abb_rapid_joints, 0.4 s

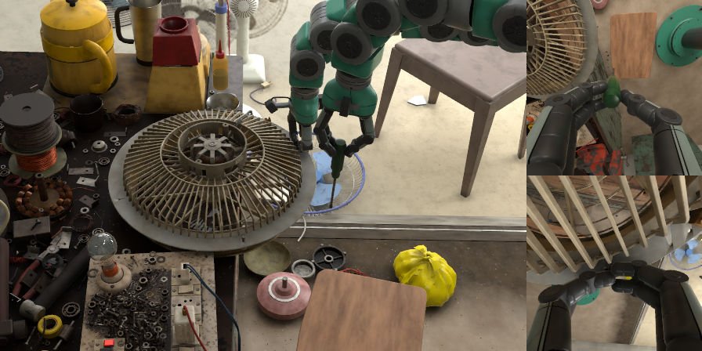R joints 11 23 -15 5 10 29 76, 786 -67 62, 0 0 -100, 53 -85 0, 0, tips 0 -7 129, 12 5 130, -12 4 130. L joints -16 10 7 16 -13 28 11, 650 150 271, 4 0 -100, -100 -3 -4, 12, tips 0 14 145, 12 -15 146, -12 -13 146. Camera 435 1195 1163, 24 -70 -67, -94 -35 3
T_ROB_R: MoveAbsJ [11.0,23.4,-15.2,5.1,9.7,29.0,75.6], vmax, fine, tool0;
T_ROB_R: g_MoveTo 0.0;
T_ROB_R: Set_thumb [0.0,-7.4,129.0];
T_ROB_R: Set_index [11.5,4.7,129.9];
T_ROB_R: Set_middle [-11.5,3.7,130.1];
T_ROB_L: MoveAbsJ [-15.8,10.1,7.0,16.1,-12.6,27.6,11.4], vmax, fine, tool0;
T_ROB_L: g_MoveTo 11.5;
T_ROB_L: Set_thumb [0.0,14.2,145.2];
T_ROB_L: Set_index [11.5,-15.4,146.1];
T_ROB_L: Set_middle [-11.5,-13.3,146.0];

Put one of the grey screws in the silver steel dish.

T_ROB_R: MoveAbsJ [10.9,23.3,-15.1,5.1,9.8,29.1,75.6], vmax, fine, tool0;
T_ROB_R: g_MoveTo 0.3;
T_ROB_R: Set_thumb [0.0,-7.3,129.3];
T_ROB_R: Set_index [11.5,4.0,129.2];
T_ROB_R: Set_middle [-11.5,3.0,129.4];
T_ROB_L: g_MoveTo 0.2;
T_ROB_L: Set_thumb [0.0,-4.2,137.0];
T_ROB_L: Set_index [11.5,1.6,139.0];
T_ROB_L: Set_middle [-11.5,-1.2,141.7];
